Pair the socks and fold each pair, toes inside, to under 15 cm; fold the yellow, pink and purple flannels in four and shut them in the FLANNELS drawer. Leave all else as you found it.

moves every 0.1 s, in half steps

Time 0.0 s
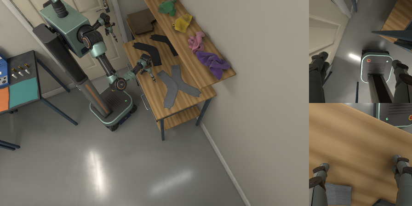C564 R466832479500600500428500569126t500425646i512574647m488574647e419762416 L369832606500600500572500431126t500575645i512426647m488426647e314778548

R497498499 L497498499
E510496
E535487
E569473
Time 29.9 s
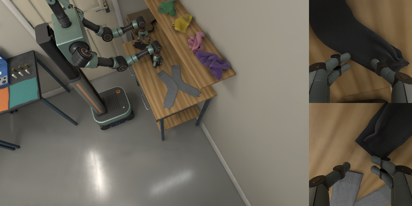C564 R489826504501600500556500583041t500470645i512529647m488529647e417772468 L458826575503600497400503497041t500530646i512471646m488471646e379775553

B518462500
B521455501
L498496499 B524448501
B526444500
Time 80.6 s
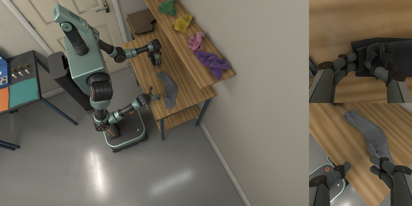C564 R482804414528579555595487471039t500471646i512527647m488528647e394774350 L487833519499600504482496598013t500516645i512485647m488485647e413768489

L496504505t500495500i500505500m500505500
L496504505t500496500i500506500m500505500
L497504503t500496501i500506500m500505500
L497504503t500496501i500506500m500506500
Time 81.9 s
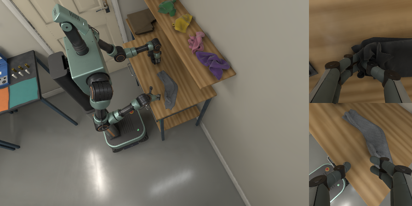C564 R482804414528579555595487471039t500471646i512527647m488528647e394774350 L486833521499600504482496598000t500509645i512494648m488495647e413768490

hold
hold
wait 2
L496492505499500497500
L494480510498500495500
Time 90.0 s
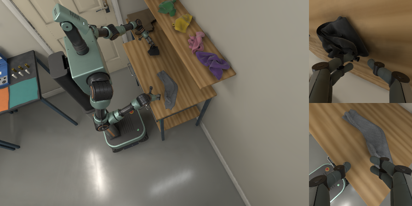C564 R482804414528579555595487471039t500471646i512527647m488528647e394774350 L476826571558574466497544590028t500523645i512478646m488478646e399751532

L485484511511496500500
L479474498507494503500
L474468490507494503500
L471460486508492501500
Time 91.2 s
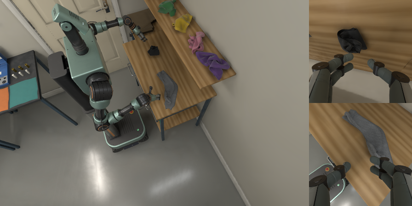C564 R482804414528579555595487471039t500471646i512527647m488528647e394774350 L459805567557582491479524595028t500523645i512478646m488478646e355747537

L501498498
Rt500499500i500501500
R508500484496492499500t500491500i500509500m500509500 L496496488500496500500
R522504461491480496500t500483500i500518500m500517500 L494494472497492501500
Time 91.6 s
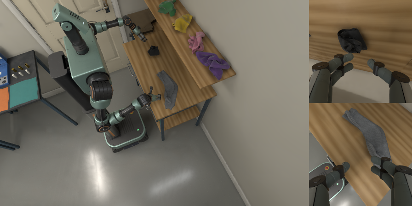C564 R483804413526580554596486475049t500466646i512532647m488532647e396774348 L459805566557582492477525594028t500523645i512478646m488478646e354747537

R534506447487472495500t500482500i500519500m500519500 L496492462497490503500
R538506442488470493500 L497492458497488503500
R538504442488470493500 L495494459496488500500
R535504443487470495500 L492496460496490500500
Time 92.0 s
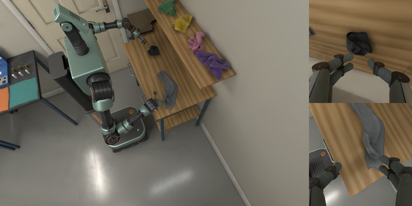C564 R491806401518584551598480498079t500452646i512548647m488548647e414769327 L458804558556583494469527591028t500523645i512478646m488478646e350746537

R536504447487470495500 L491494462496490500500
R536506447485470494500 L493494463495488502500
R535506445485470494500 L493494463495488502500
R537506444488470493500 L494494461497488503500
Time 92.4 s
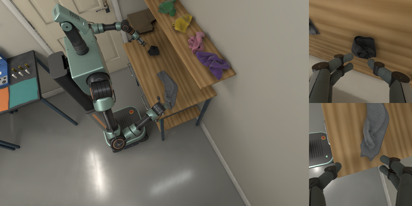C564 R498808389510588546595478522080t500451646i512548647m488548647e427762317 L457803550555583496461529587028t500523645i512478646m488478646e347745536

R536506446488470493500 L494494461497488501500
R534506447485470494500 L494494461496488500500
R534504447485470494500 L494496461495490502500
R534504447485470494500 L493496463497490503500
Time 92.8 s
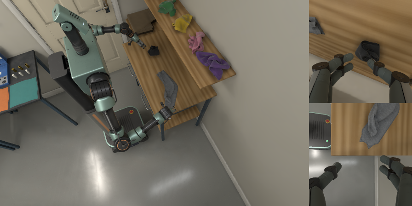C564 R506809378505592539587477544080t500451646i512548647m488548647e435758314 L456802542554584499454531583028t500523645i512478646m488478646e345747534

R534506447485472494500 L493494463497488503500
R536506446486470492500 L494494461496488500500
R534506447488470493500 L494494461496488500500
R534506447487470495500 L494494461495488502500
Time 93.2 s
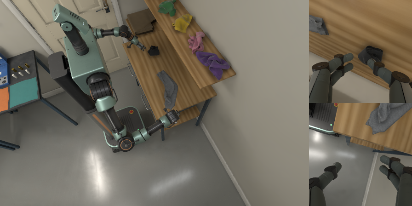C564 R514811367501595530574479564080t500451646i512548647m488548647e441755313 L455801534553585501446533578028t500523645i512478646m488478646e344750530

R534506447485472494500 L493494463497490503500
R536504447486470492500 L493494463497490501500
R536504447486470492500 L493496463496488500500
R534506447485470494500 L494496461495488502500
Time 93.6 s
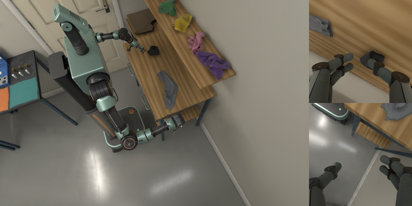C564 R521812355500598520557483581080t500451646i512548647m488548647e446755315 L454801526552585503439534572028t500523645i512478646m488478646e344756523

R534506447485470494500 L494494461497488503500
R533506449485470494500 L495494464497488503500
R534506447485470494500 L493494463495488502500
R533504449486470492500 L493494463496490500500
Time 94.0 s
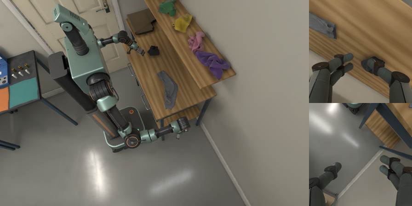C564 R529814344501599510537490592080t500451646i512548647m488548647e451754318 L453800518550586505433535565028t500523645i512478646m488478646e345764513

R524502460490478494500 L494496472497492501500
R510500480494490498500 L495498485
R499498497498498499500
hold
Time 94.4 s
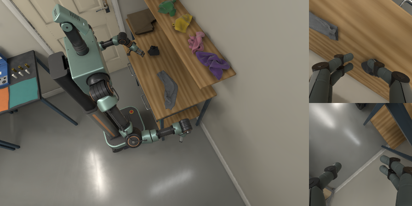C564 R531815340502600507530493595080t500451646i512548647m488548647e453754319 L452799515549587506431535563028t500523645i512478646m488478646e346768506

hold
R498498499
L499498502
hold
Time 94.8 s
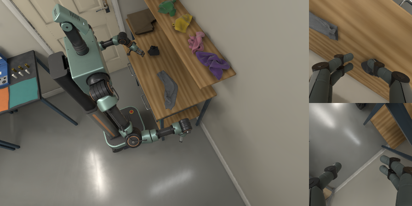C564 R531815340502600507530493595080t500451646i512548647m488548647e453754319 L453799516550587506431535563028t500523645i512478646m488478646e346768506

hold
hold
B500503500
B500511500
B500523500
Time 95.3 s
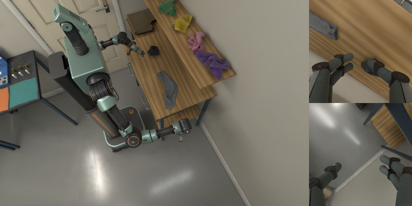C564 R531815341502600507530492595080t500451646i512548647m488548647e452754320 L452799517549587506431535564028t500523645i512478646m488478646e346768508

B500534500
B500544500
B500553500
B500561499
